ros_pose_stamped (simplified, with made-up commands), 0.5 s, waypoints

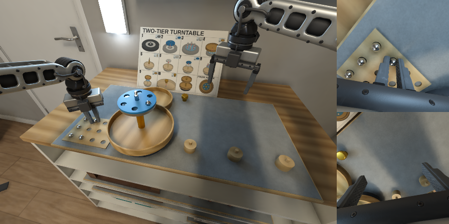R 538 -222 172, 0 0 -100, -59 -81 0, 110. L 543 265 26, 0 -1 -100, 31 -95 1, 15. Base. Camera 124 -4 422, 75 -4 -66, -5 -100 0
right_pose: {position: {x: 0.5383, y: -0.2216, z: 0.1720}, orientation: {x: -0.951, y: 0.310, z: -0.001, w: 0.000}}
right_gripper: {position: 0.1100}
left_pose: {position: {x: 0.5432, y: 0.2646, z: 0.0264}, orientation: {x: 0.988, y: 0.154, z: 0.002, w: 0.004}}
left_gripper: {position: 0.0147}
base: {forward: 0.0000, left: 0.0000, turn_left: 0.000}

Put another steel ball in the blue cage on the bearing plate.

left_pose: {position: {x: 0.5421, y: 0.2581, z: 0.0910}, orientation: {x: 0.988, y: 0.154, z: 0.002, w: 0.004}}
left_gripper: {position: 0.0106}
